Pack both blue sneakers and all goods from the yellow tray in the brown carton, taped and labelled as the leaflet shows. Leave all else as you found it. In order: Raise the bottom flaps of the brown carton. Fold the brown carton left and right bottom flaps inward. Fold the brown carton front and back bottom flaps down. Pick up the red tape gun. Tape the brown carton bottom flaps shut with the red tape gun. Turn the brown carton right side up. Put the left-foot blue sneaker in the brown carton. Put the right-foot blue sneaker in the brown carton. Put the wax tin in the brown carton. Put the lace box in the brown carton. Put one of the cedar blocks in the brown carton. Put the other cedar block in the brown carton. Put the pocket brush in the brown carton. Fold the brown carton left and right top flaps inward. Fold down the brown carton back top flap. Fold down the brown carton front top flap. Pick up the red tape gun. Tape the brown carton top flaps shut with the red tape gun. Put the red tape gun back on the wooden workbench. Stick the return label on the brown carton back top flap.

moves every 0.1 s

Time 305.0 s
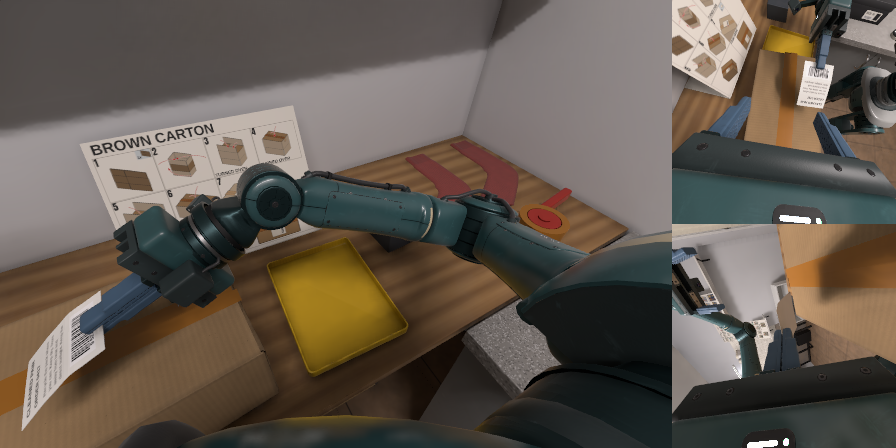C543 R443572291419537455532593518000e558577327 L402552294564571530542500409088e370552214 E476543

E642512
E640511
E624510
E597508
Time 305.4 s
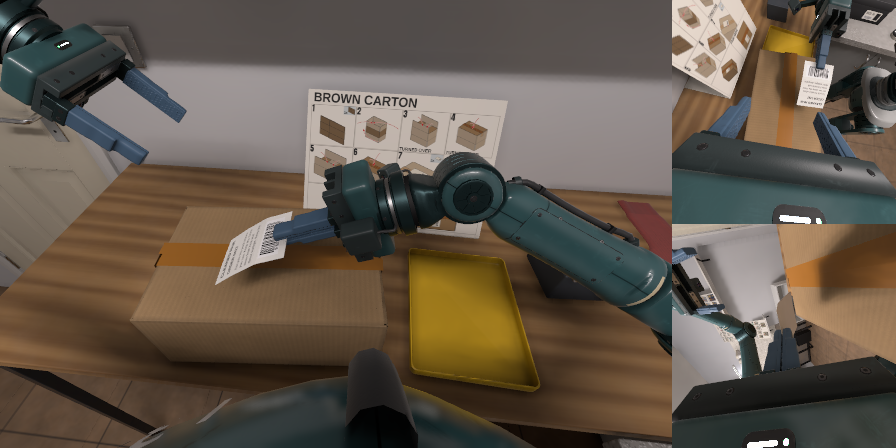C546 R487571314407537508537593497000e603576279 L455551339570571489484500401088e384551290 E510546

E562505
hold
hold
hold
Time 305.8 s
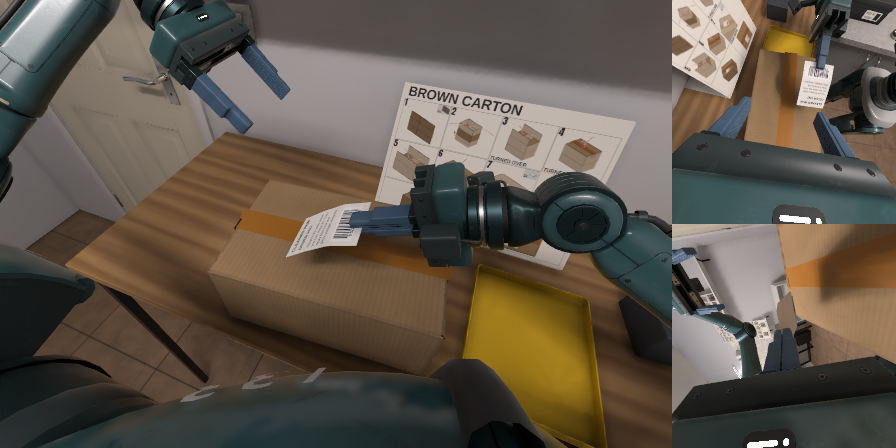C547 R505570315411537527535593489000e611576257 L479551347566571474463500407088e399551314 E522547

hold
hold
hold
R497518502 L499523485500498502470
R494534504499500499500 L498546471501497503460
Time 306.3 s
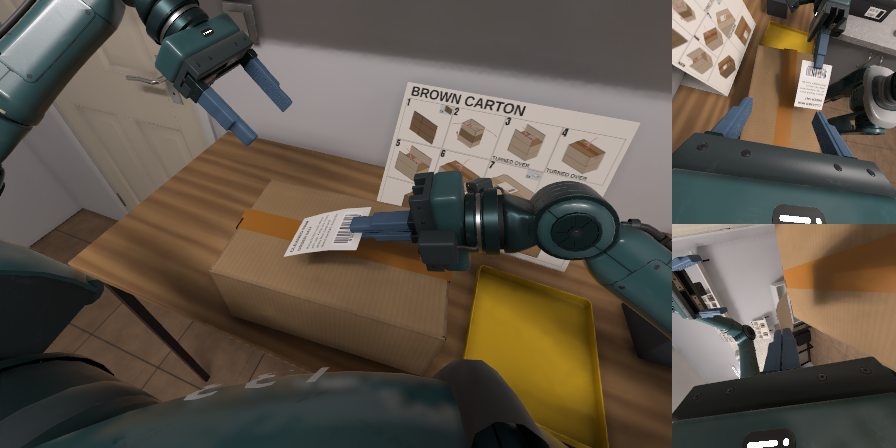C547 R505576316411537527536593489000e610577256 L479557343565572475465500406079e397551312 E522547

R494534502 L496555464501496504460
R497524501500501499500 L496554464502496504460
R501520500500501498500 L498555464502496504460
R504517499499500496500 L499552466501497503460
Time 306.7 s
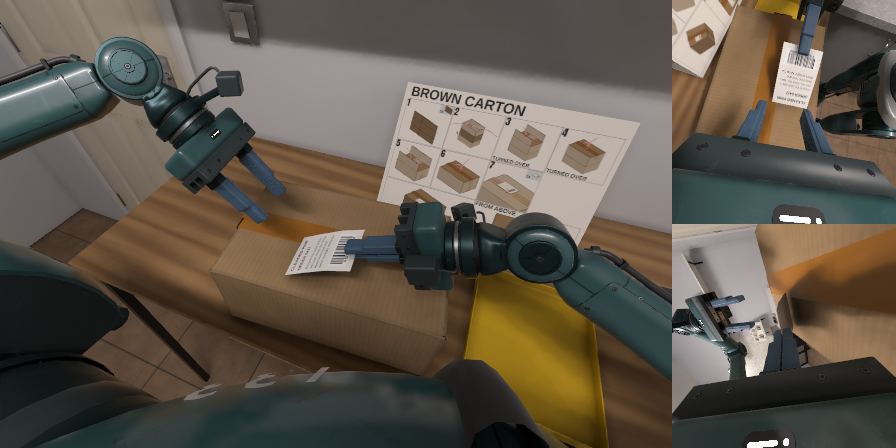C547 R504586316412540528538592488000e608582253 L478581327562576481470500405043e384547296 E522547

R505516498498500495500 L506538476500498502460
R506514499498500494500 L514524487500499501461
R507514499498500493500 L519517494
R507513499498500493500 L519517495
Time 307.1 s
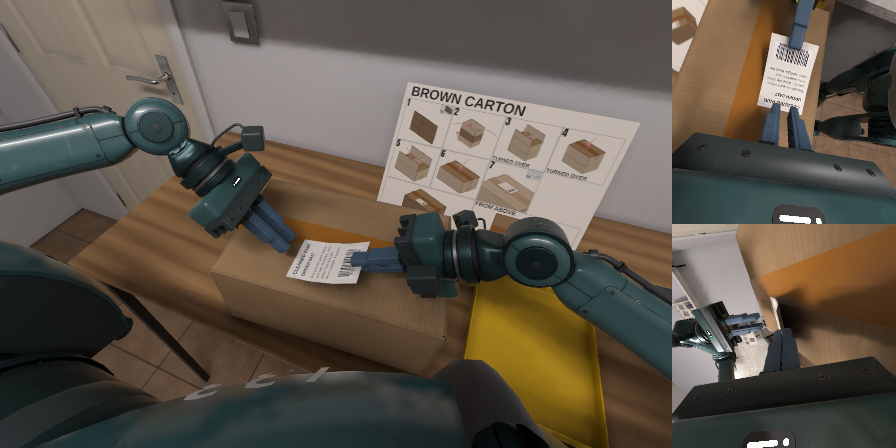C547 R506592315416548526546588486000e609581253 L484591322562577482471500404007e383549295 E522547

R504508498 L516516495
R501503500 L512515496
L507513498
L503511500
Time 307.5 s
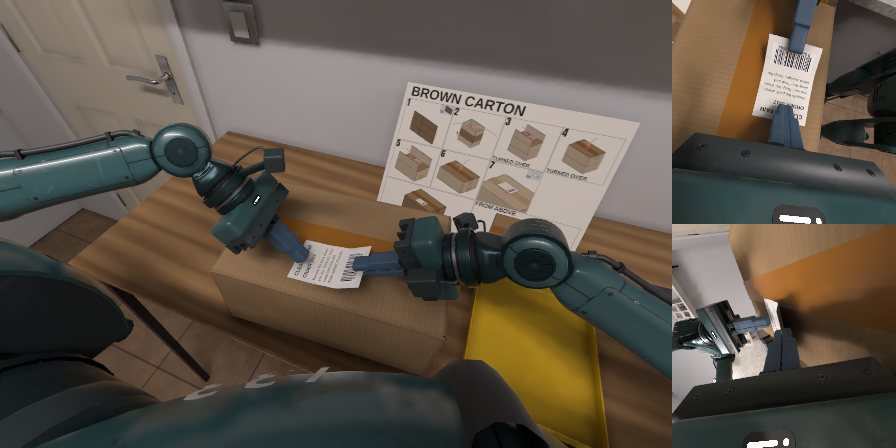C547 R507594315417550526548586485000e609581253 L489597320562576481471500404000e387555298 E522547

L500507500
hold
hold
R500500500500500500515
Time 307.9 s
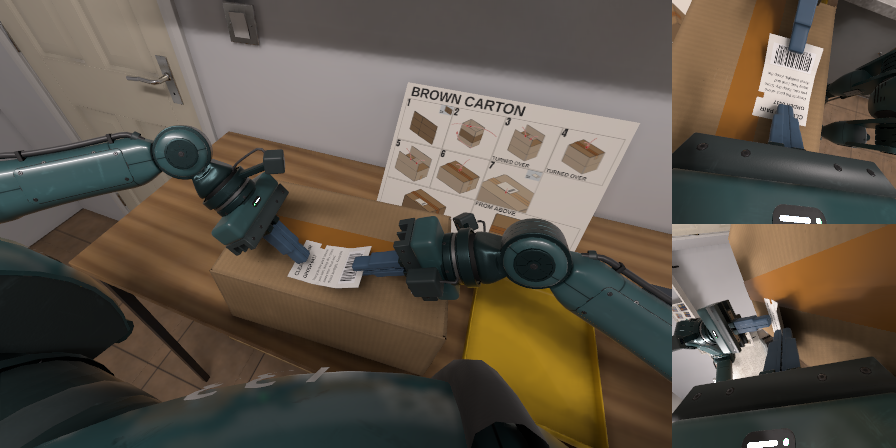C547 R507594316417550526548587485001e609581253 L489597320562576482471501404000e386555298 E522547

hold
hold
hold
hold
hold
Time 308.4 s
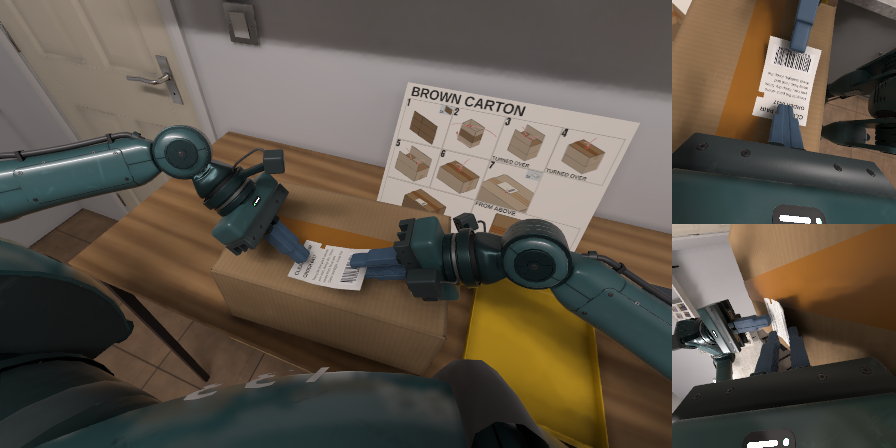C547 R507594315417550526548587485015e609581253 L489597320562576482471501404000e386555298 E522547

R505499499
R512497497
R517496495499500499500
R518495494499500497500
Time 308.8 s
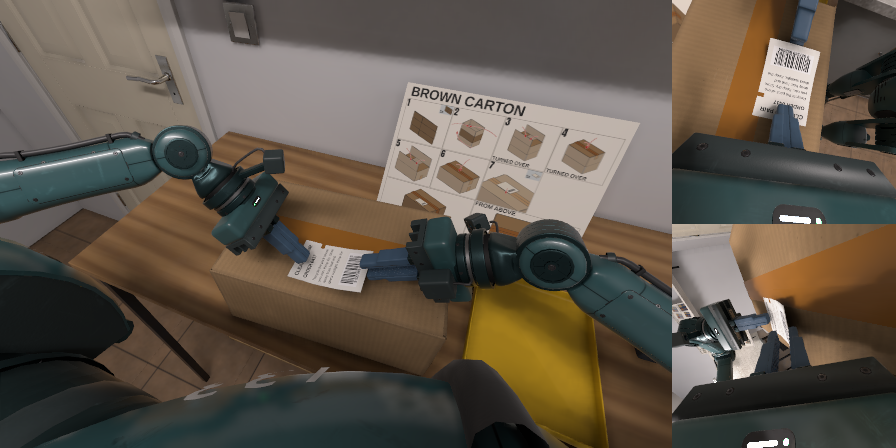C547 R511593314418551526548586485015e612579251 L489597320562576482471501404000e386555298 E522547

R510494497498499494493
R495493502496499489500
R482495506495500485488
R474498508495500485500
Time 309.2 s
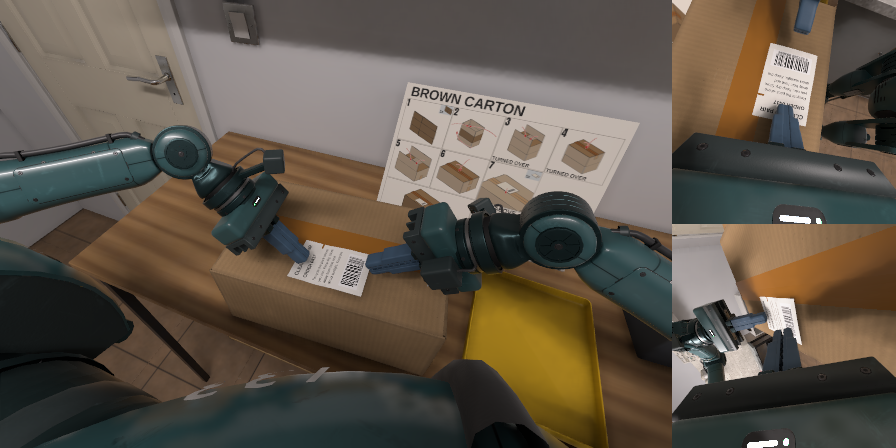C547 R511590314426563523561577481000e611573258 L489597320562576482471501404000e386555298 E522547

R471503510496500490500
R469509511498500495500
R471514510
R476516508
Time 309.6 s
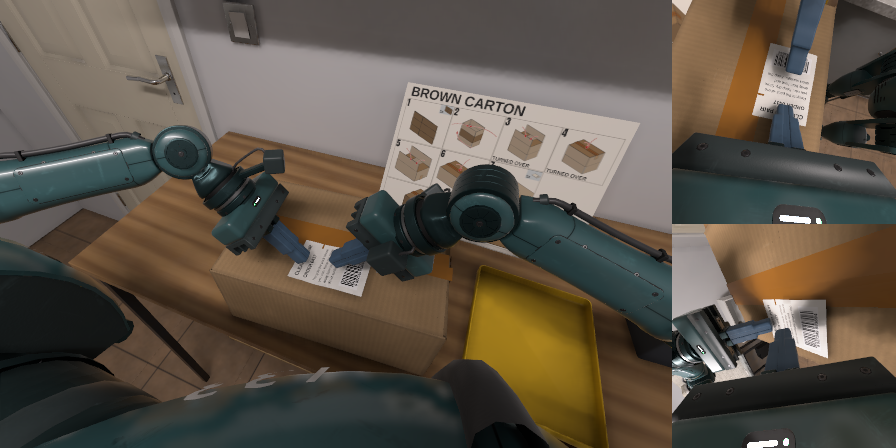C547 R498593318433571520568570479000e599572271 L489597320562576482471501404000e387555298 E522547

R485515506
R494514503
R503510500e504502496
R511510497e510500493
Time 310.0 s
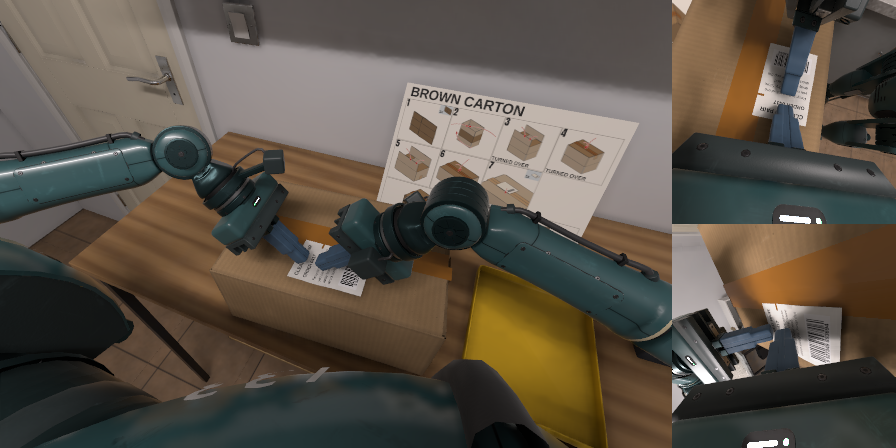C547 R494597319432570521567571480000e596574272 L489597321562576482471501404000e386555299 E522547

R518509495
R525509493
R529511492
R528511493
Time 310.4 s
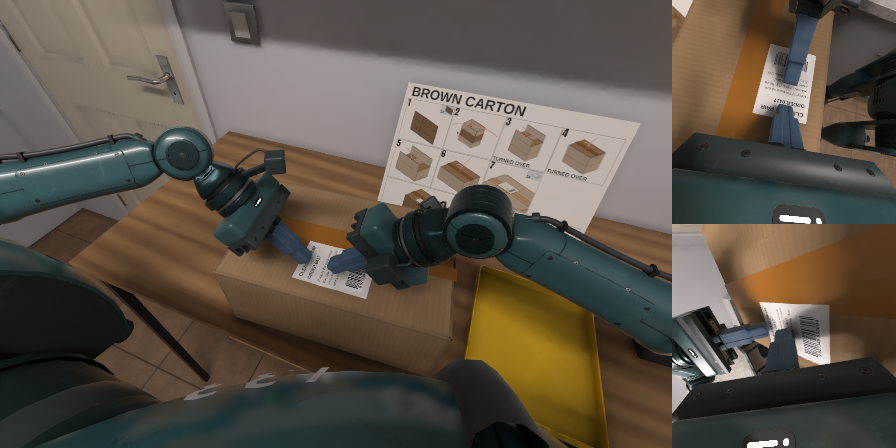C547 R499596317430568522565573480000e602574267 L490597320563575482471501404000e387555299 E522547

R526510493
R526510494
R522510495
R516510497
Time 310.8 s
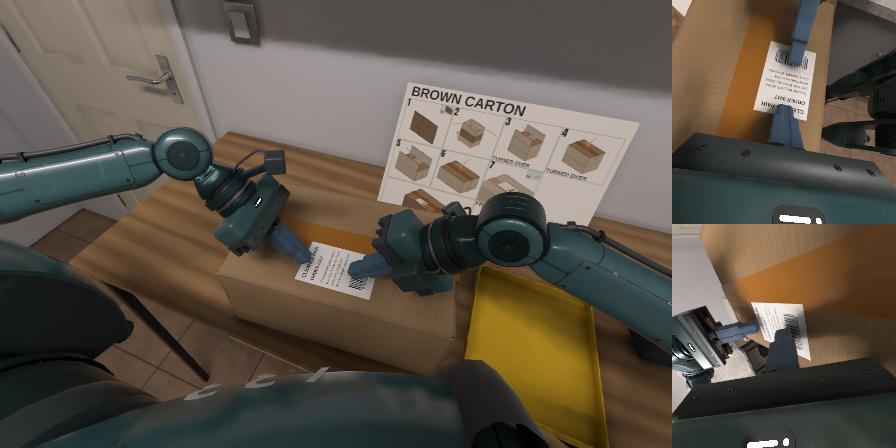C547 R506597315430568522565573480000e607573263 L490597320563575482471501404000e387555299 E522547

hold
hold
R508509499
R512498498498501496510 L493494504500500502510
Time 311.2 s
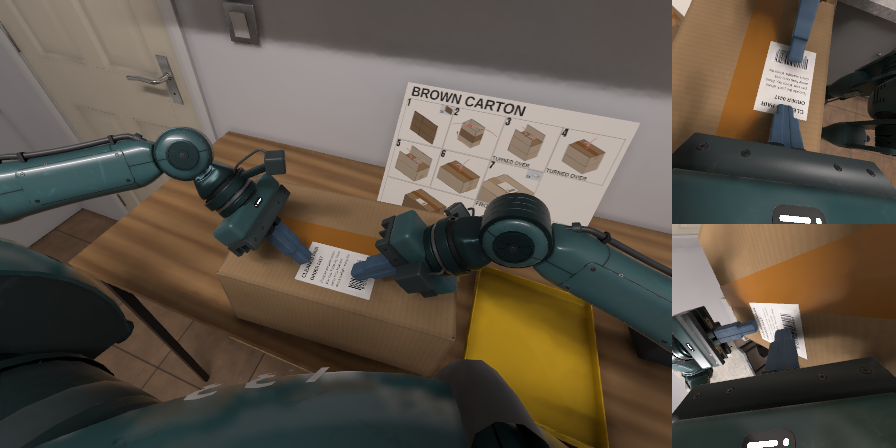C547 R507597315430569521566573480000e608573262 L489597320563575481471501404000e387555299 E522547

R519478495498501496507 L485474506500500502507
R527463491499500498533 L476459507500500501535
R532460486 L464461507
R537468483500500499540 L456469508500501500540
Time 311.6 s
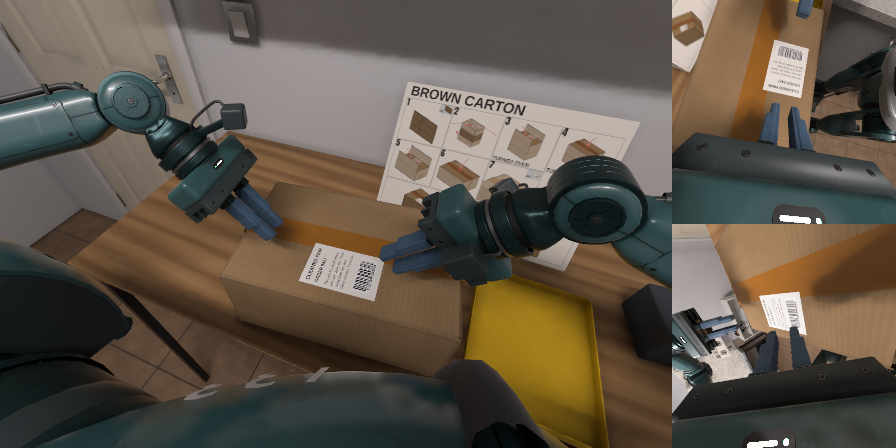C547 R519583310432571521567571479022e615566258 L476583323562577482471500404018e381544293 E522547

R541474482500500499540 L453475510500501500540
R543476481500499500540 L452478510500500500540e490463469
R543477480500499500540 L451479510500500500540e493470470
R533482484500500500540 L461483507500500500540
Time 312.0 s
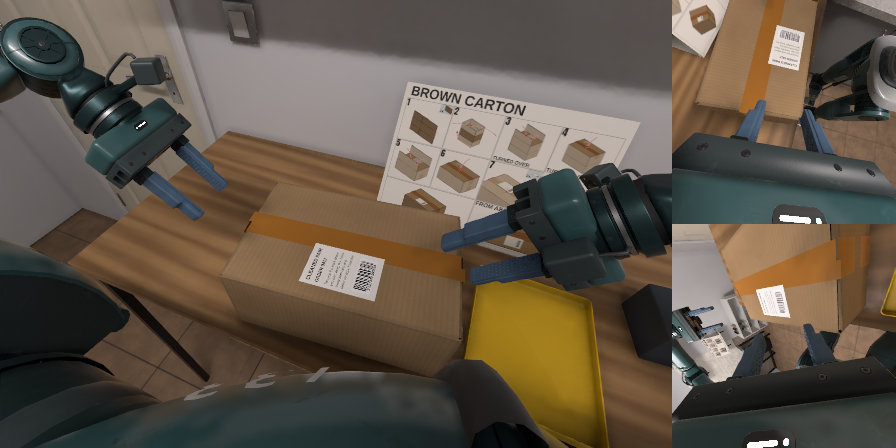C547 R537573303433571521568570479058e626559244 L456573328562576482471500404054e377527279 E522547

R516492492500500500540 L481493503500501500540
R504499498500499500540 L496500501500501500540
R500501501500499500539 L501502501499500500540
L500501500500500500533
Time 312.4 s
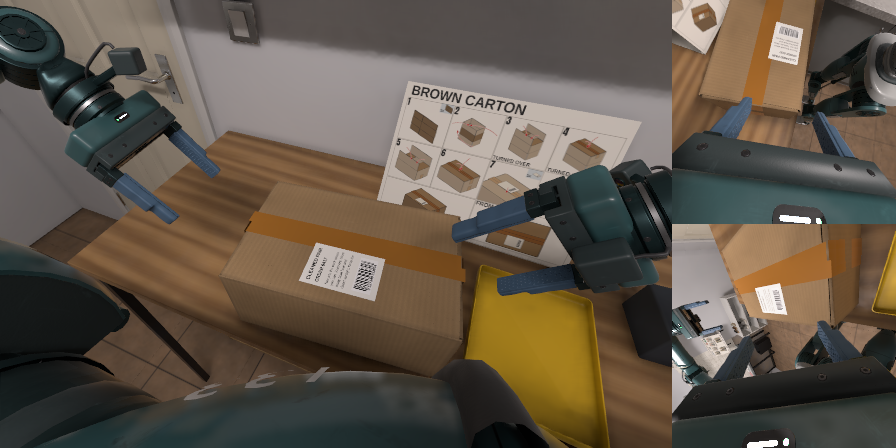C547 R540571302433571521568571479094e627558240 L454572328562576481471500404090e376524277 E522547

L500500500500500500500
hold
hold
hold
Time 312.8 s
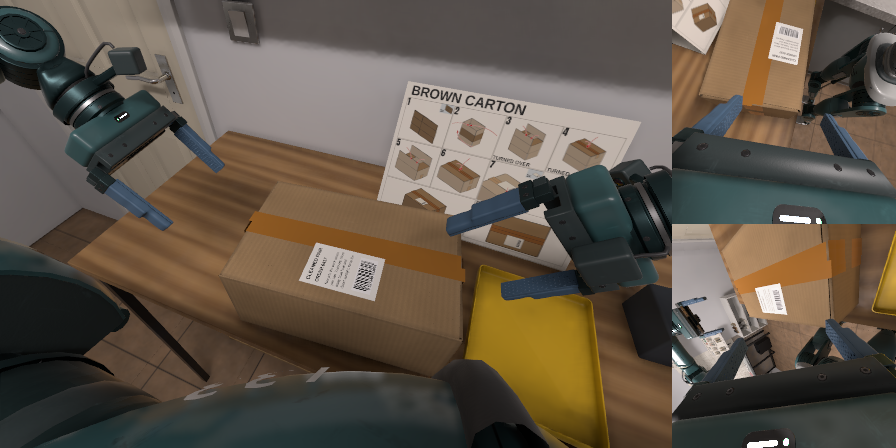C547 R540571302433571521568571479110e627558240 L453572328562576481471500404109e376525277 E522547

hold
hold
hold
hold
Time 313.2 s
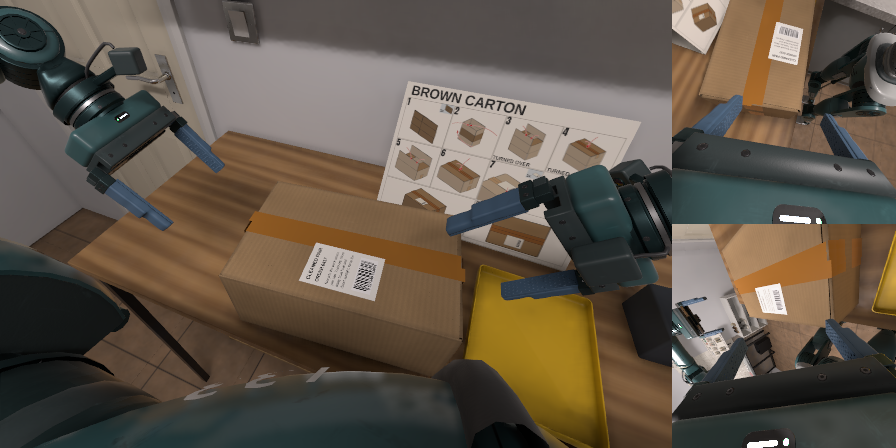C547 R540571302433571521568571479110e627558240 L453572328562576481471500404109e376525277 E522547

hold
hold
hold
hold
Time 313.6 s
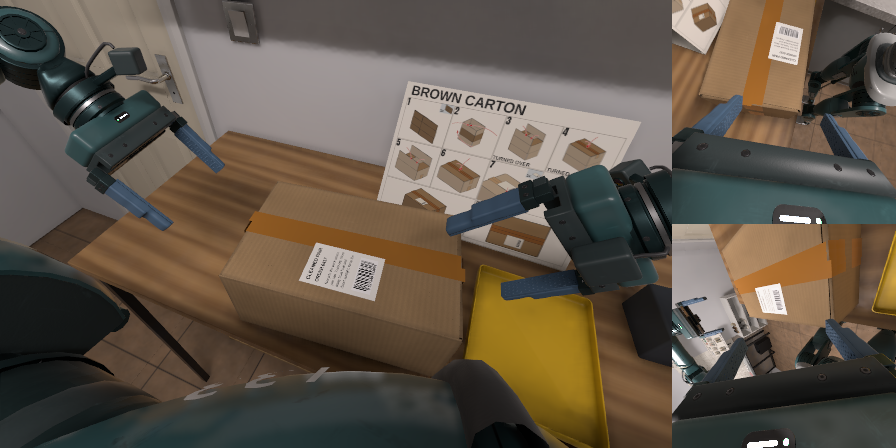C547 R540571302433571521568571479110e627558240 L454572328562576481471500404109e376525277 E522547

done
